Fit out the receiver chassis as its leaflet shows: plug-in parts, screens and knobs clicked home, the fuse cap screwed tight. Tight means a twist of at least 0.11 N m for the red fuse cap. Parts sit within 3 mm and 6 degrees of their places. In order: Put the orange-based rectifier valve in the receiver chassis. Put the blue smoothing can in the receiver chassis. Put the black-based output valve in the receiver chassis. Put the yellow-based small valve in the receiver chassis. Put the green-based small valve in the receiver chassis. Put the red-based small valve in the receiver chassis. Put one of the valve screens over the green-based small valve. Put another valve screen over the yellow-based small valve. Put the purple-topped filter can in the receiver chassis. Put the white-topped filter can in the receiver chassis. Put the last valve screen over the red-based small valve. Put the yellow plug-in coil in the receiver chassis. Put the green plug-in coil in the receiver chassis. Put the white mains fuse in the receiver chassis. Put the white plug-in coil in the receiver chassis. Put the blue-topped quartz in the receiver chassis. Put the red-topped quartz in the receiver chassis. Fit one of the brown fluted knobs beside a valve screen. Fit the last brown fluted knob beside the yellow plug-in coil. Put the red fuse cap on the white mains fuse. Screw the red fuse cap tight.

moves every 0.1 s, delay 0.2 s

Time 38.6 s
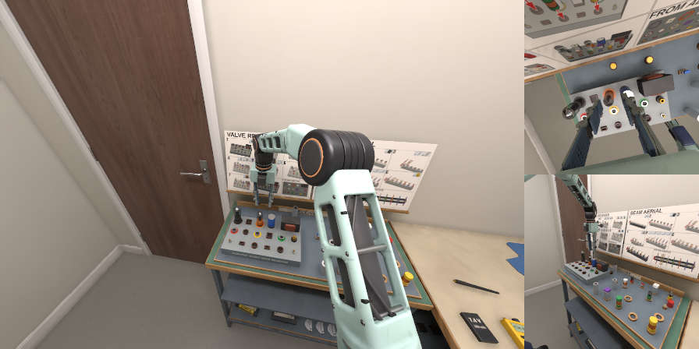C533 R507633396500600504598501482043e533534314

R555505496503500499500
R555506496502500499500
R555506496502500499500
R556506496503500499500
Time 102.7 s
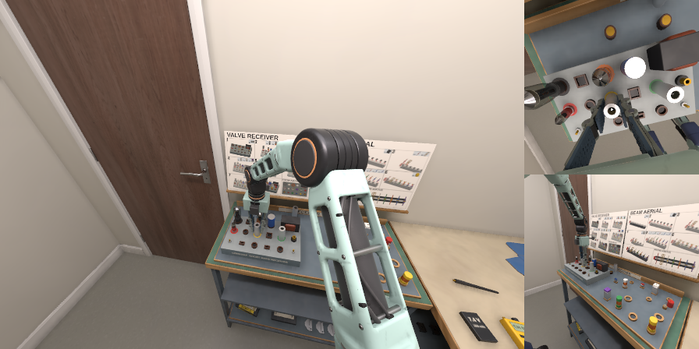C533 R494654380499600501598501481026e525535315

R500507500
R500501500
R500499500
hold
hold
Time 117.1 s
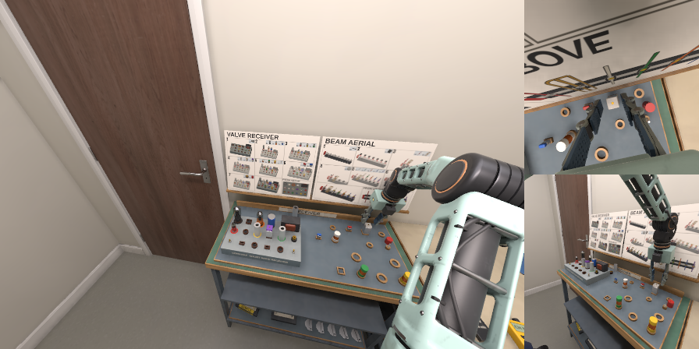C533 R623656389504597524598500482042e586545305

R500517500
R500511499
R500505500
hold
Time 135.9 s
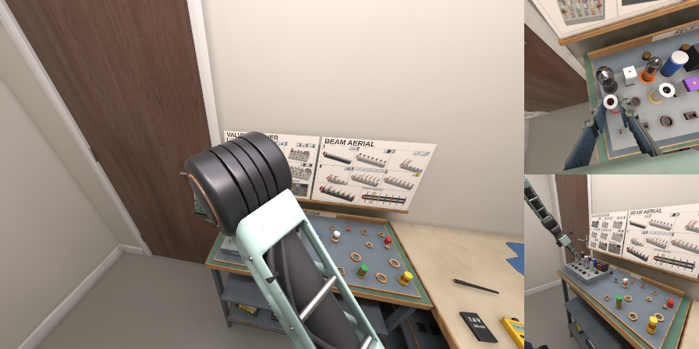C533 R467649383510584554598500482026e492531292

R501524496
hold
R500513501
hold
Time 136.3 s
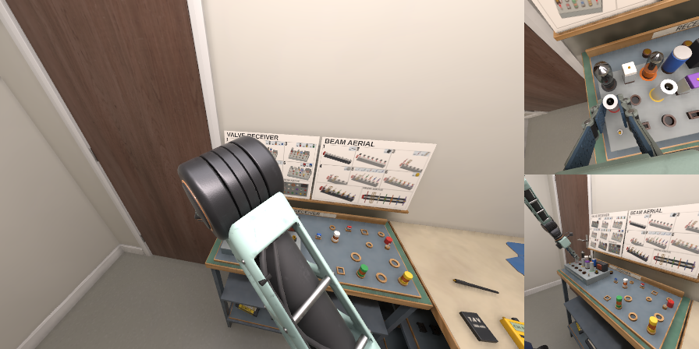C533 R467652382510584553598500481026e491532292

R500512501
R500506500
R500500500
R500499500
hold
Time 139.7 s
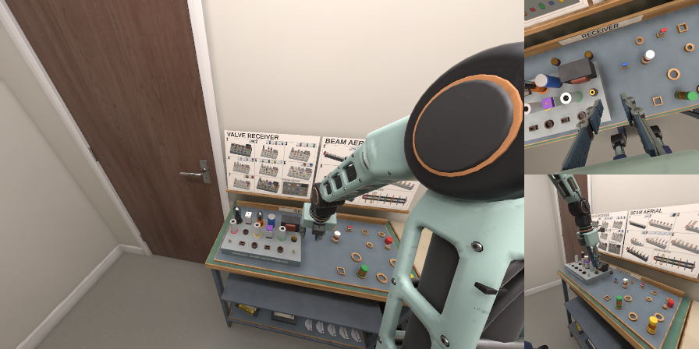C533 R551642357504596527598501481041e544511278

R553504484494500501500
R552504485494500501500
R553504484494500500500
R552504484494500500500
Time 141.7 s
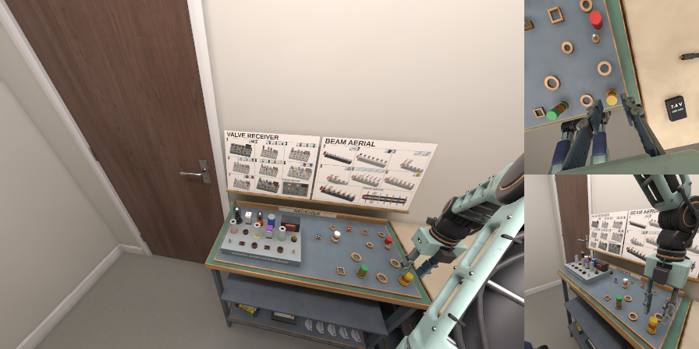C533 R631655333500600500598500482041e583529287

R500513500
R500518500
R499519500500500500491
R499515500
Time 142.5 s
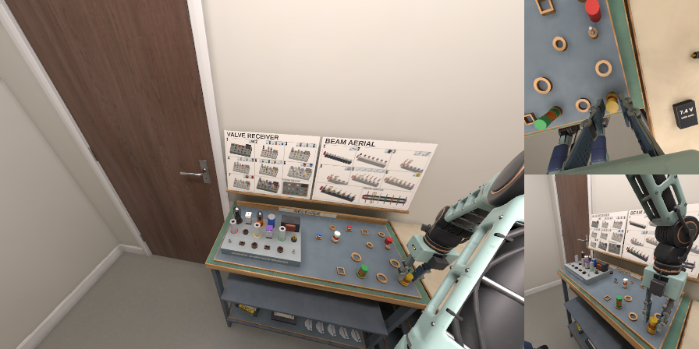C533 R631664333500600500598500481032e587533290

R500500500500500500481
R500500500
hold
hold
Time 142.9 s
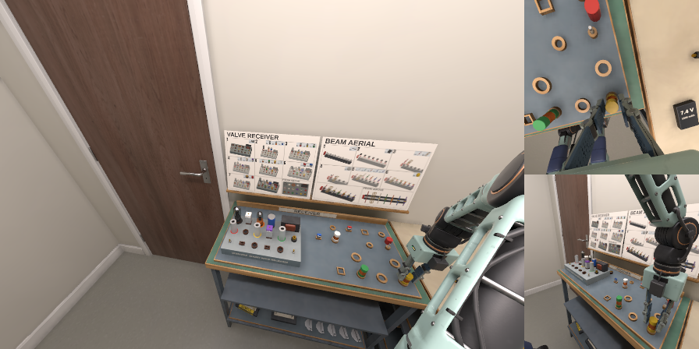C533 R631665333500600500598500481024e587533290

hold
hold
hold
hold
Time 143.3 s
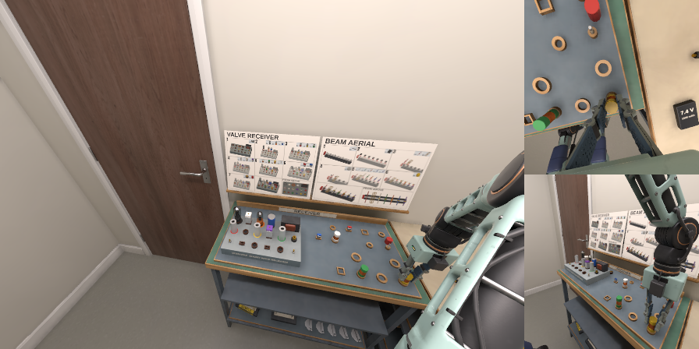C533 R631665333500600500598500481022e587533290

R500493500
R499485500
R492477502
R483472504
R471472507
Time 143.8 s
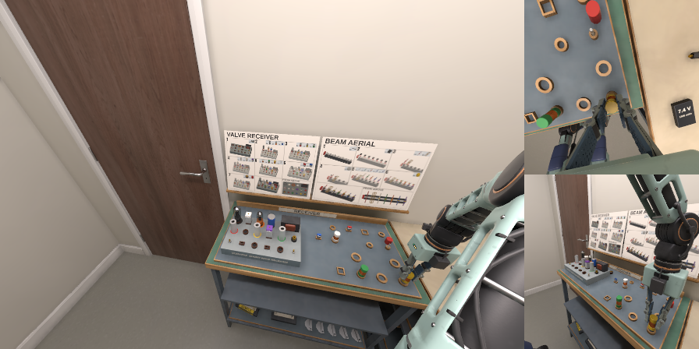C533 R631660333500600500598500481022e584530288

R460477509
R453484511
R449489512
R446493513
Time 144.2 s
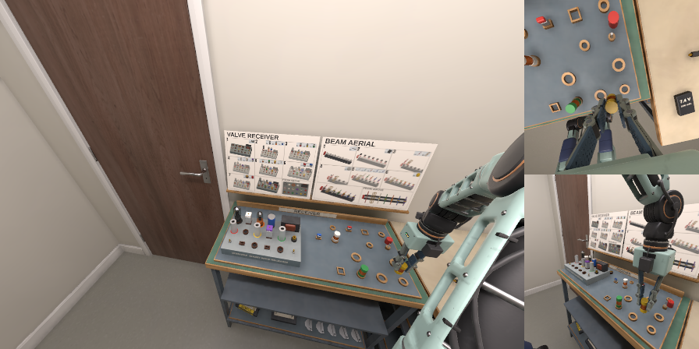C533 R619650335500600501598500481022e575523286

R447496512
R447497512
R447498513
R446498513
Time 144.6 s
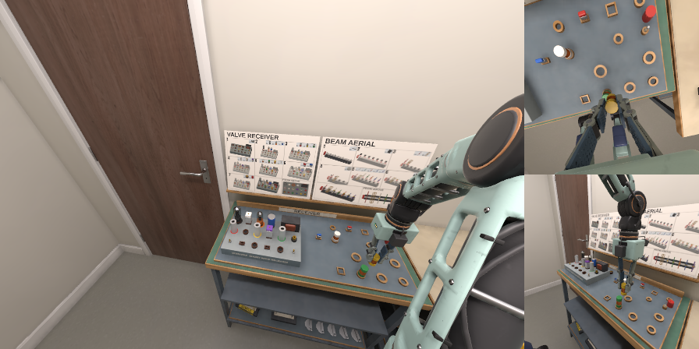C533 R594647341500600500598500481022e561517285

R445498513
R446498512
R445498513
R446498513
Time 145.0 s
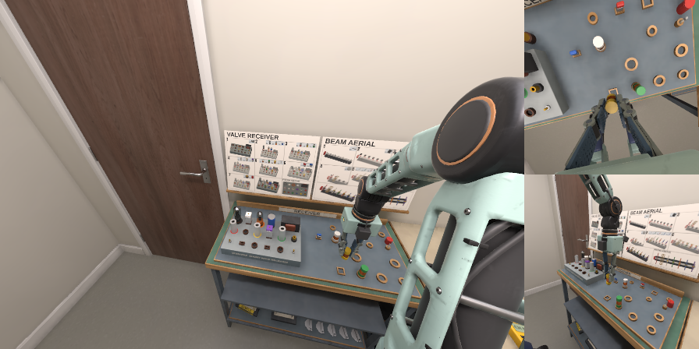C533 R571646347500600500598500481022e552515286

R447498512
R447498512
R447498512
R447498512
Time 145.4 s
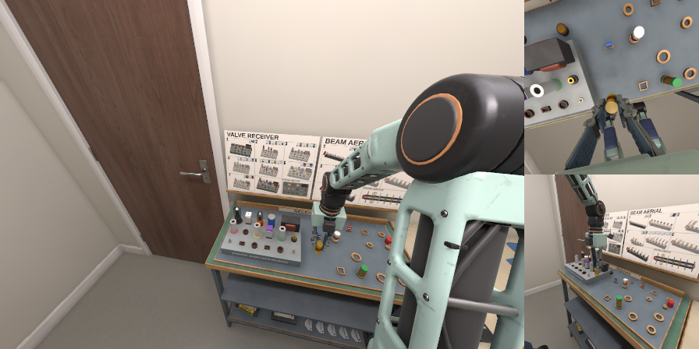C533 R550645352500600500598500481022e546515288

R448499512
R457504510
R469510507
R483513504
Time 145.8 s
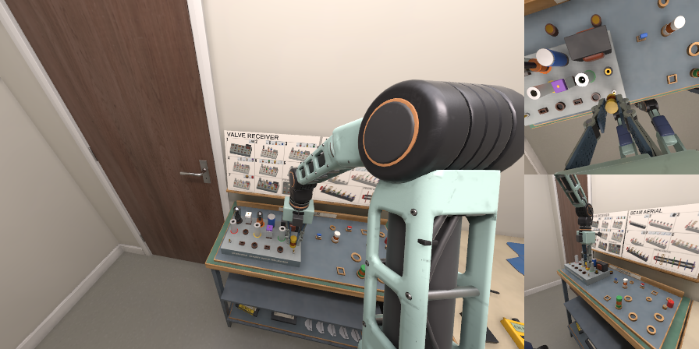C533 R525644357500600500598500482022e537518293

R495512502500500500500
R500508500
hold
hold
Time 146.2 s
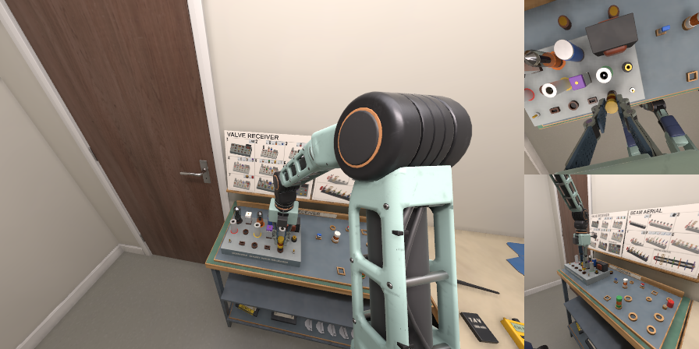C533 R518650359500600500598500481022e535520297

hold
R501502500
R501505500
R501507500
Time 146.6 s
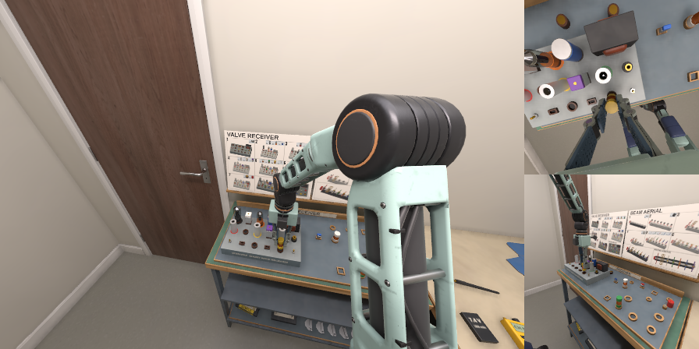C533 R518650359500600500598500481022e535520297

R500508500
R500509499
R500510500
R500510500
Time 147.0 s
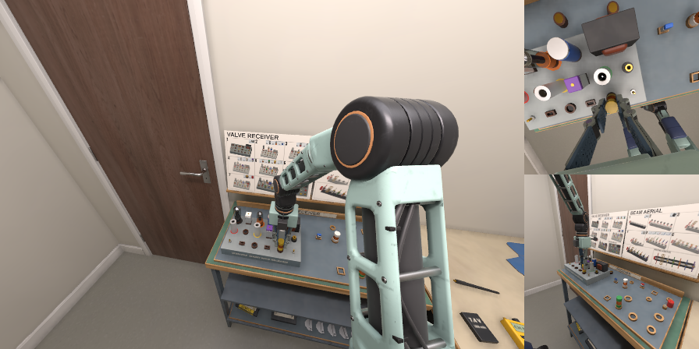C533 R518653359500600500598500481022e534522299

R500513500
hold
hold
R500506500
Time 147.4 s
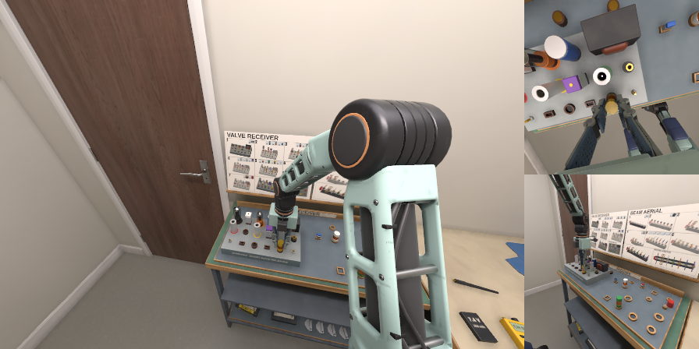C533 R518654360500600500598500481022e534522301

R500500500
R500499500
hold
hold
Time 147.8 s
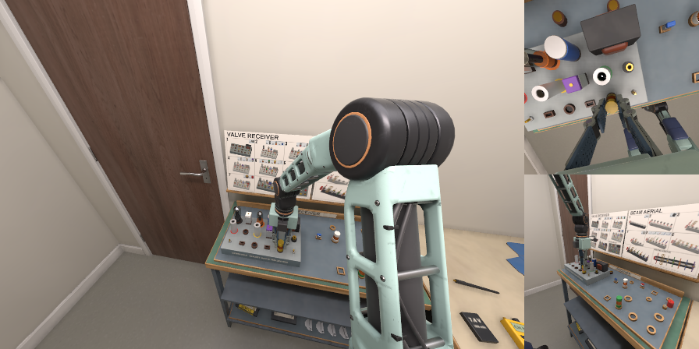C533 R518653359500600500598500481022e535521299

R500499500500500500510
hold
hold
hold
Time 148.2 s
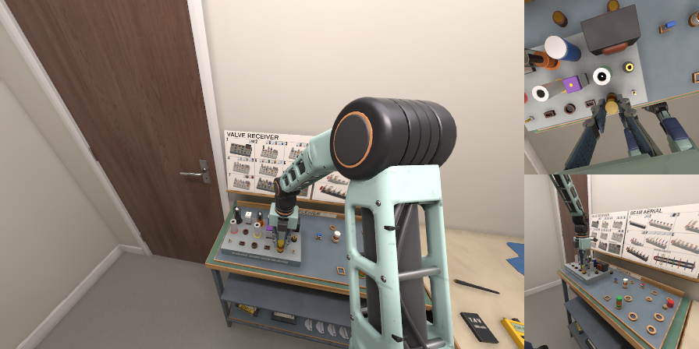C533 R518653359499600501598501481033e535521299

hold
hold
R500492500
R501483500
R503476500
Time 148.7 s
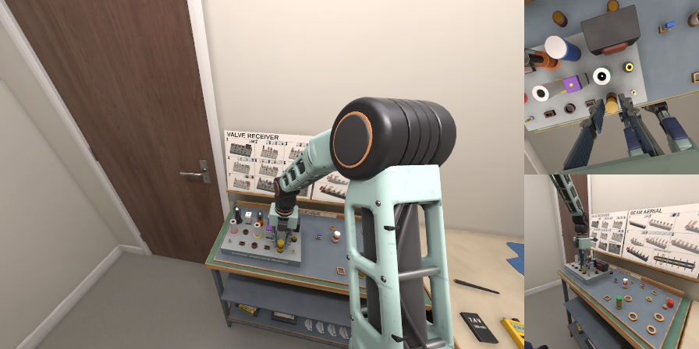C533 R518652358500600500598500481032e535521298

R507474499
R519482495
R533493491499500500508
R545500489
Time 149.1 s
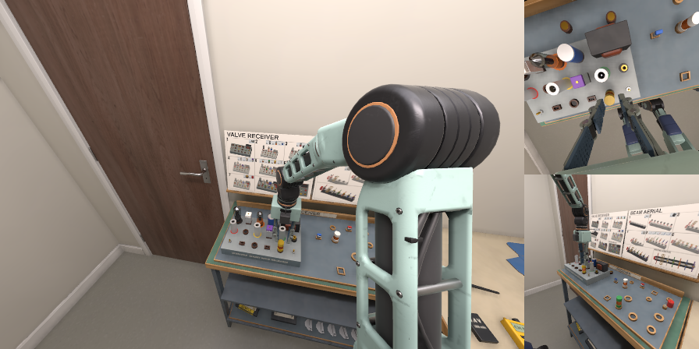C533 R521643358500600501598500482032e536518293

R552503487
R555505487
R555505487
R554505486
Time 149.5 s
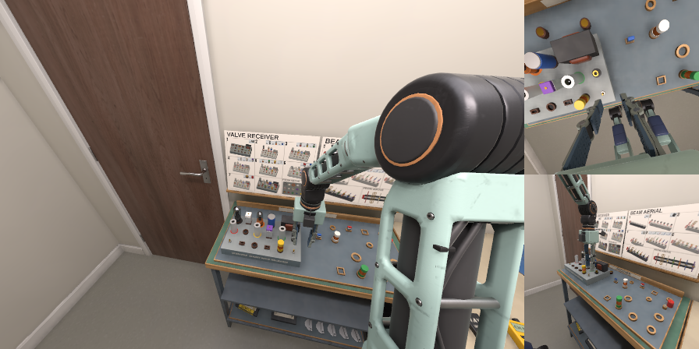C533 R544643352499600500598501481040e544515287

R555505486
R554505487
R554505487
R554506486
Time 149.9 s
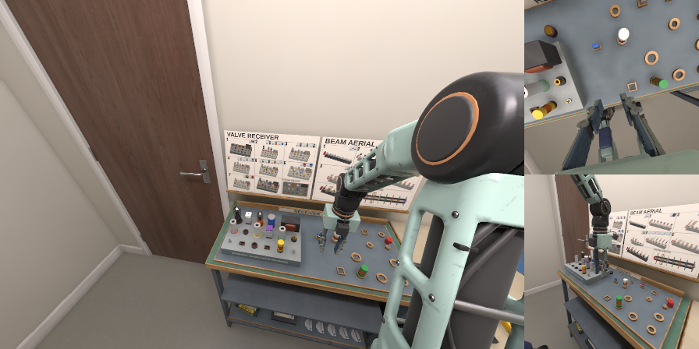C533 R567645347499600500598501481040e551515286

R553509486e524506500
R545514489
R535518492
R521518495
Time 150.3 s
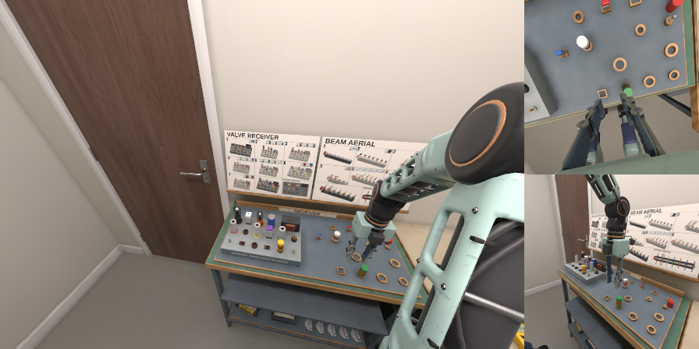C533 R589649341499600500598501481040e561518286

R509514498
R502507499
hold
hold
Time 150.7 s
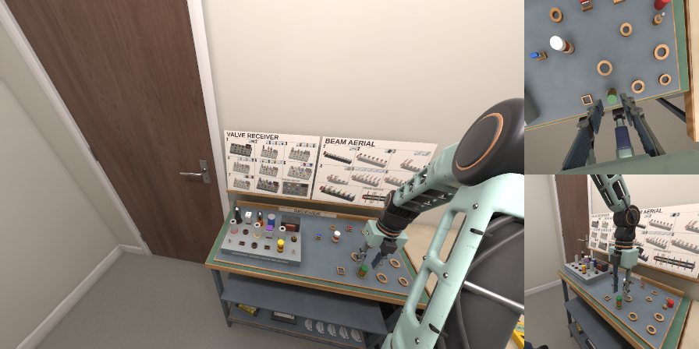C533 R595655339500600500598500481040e566521289

hold
R500507501
R500514501
R500518501
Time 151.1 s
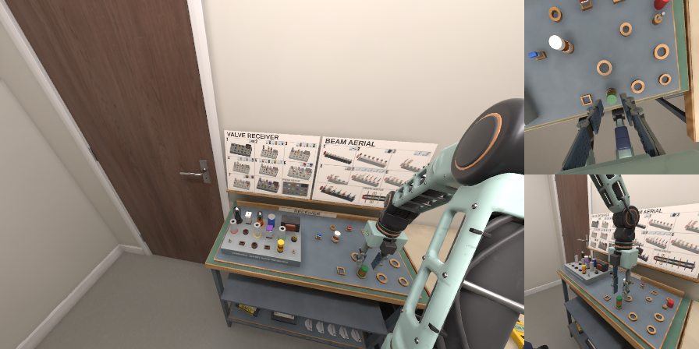C533 R595656339500600500598500481040e566521290

R500518500500500500491
R500514500
R500509500
R500504500
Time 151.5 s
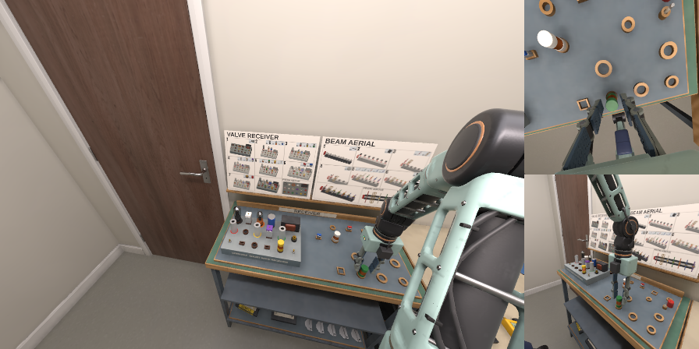C533 R595663340500600500598500481033e568524294

hold
hold
R500500500500500500481
hold
hold
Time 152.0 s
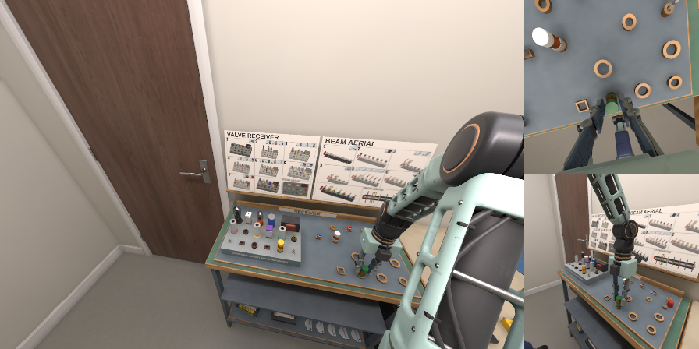C533 R595664340500600500598500481031e569525294

hold
hold
hold
hold
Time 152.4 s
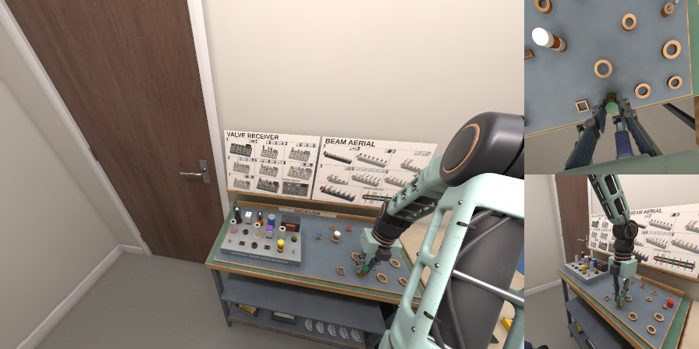C533 R595665340500600500598500481023e569525294

hold
R500493500
R499486500
R493476501
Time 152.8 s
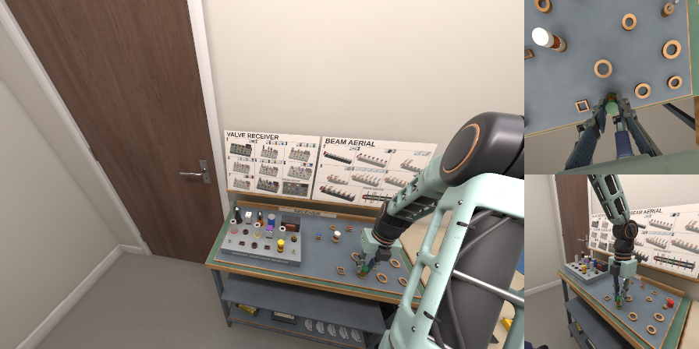C533 R595664340500600500598500481022e568524294

R485470504
R472469507
R461472509
R454478510
